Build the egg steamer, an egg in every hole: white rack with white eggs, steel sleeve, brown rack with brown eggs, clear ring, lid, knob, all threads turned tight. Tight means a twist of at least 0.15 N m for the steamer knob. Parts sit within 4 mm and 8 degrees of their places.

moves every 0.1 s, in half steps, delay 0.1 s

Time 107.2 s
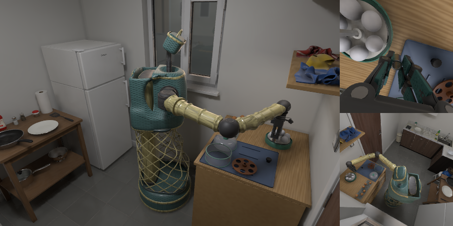C528 R692697560500600500448500414021e587652500

R546404574500500500500
R542410573
R538416565
R533428554
R524448539e525480544
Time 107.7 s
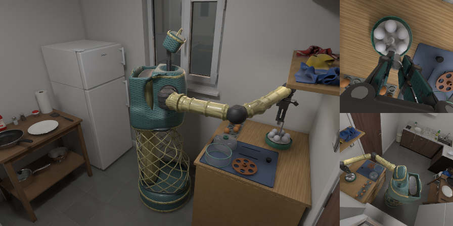C528 R703675577499600500448500414021e600639516

R516468523
R506486509
R502492501
hold
hold
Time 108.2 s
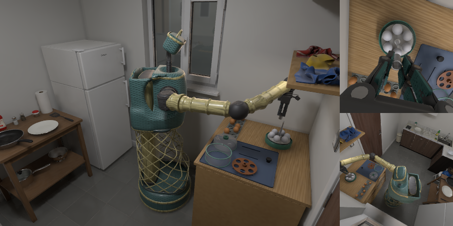C528 R704673579500600500448500414021e602638520

hold
hold
R509500497
R520502492
R528506488
